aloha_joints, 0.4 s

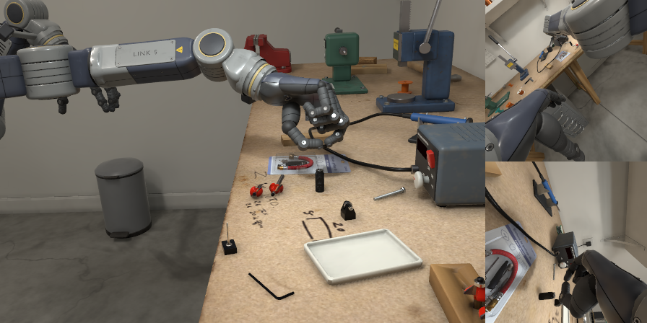R joints 4 88 84 42 -123 -37 2, 630 -629 61, -21 -62 -76, 76 -59 27, 0, tips 17 37 106, 19 53 108, 6 43 72, -10 40 64, -22 39 58. L joints -5 62 -28 88 47 -99 -2, 485 -80 77, -3 -9 -100, -51 86 -6, 96, tips 15 12 123, 21 -106 124, 4 -106 125, -13 -107 122, -28 -104 102. Torso joints 474. Camera 106 -1069 298, 59 73 -35, 76 -65 -7
[-0.094, 1.084, -0.491, 1.529, 0.829, -1.731, -0.036, 1.00, 0.015, 0.012, 0.123, 0.021, -0.106, 0.124, 0.004, -0.106, 0.125, -0.013, -0.107, 0.122, -0.028, -0.104, 0.102, 0.070, 1.537, 1.465, 0.740, -2.139, -0.651, 0.043, 0.00, 0.017, 0.037, 0.106, 0.019, 0.053, 0.108, 0.006, 0.043, 0.072, -0.010, 0.040, 0.064, -0.022, 0.039, 0.058, 0.474]

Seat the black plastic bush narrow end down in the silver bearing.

[-0.094, 1.084, -0.491, 1.529, 0.828, -1.731, -0.036, 1.00, 0.015, 0.012, 0.123, 0.021, -0.106, 0.124, 0.004, -0.106, 0.125, -0.013, -0.107, 0.122, -0.028, -0.104, 0.102, 0.023, 1.515, 1.501, 0.844, -2.140, -0.536, -0.246, 0.00, 0.017, 0.038, 0.106, 0.019, 0.051, 0.107, 0.006, 0.043, 0.072, -0.010, 0.040, 0.063, -0.021, 0.039, 0.058, 0.474]
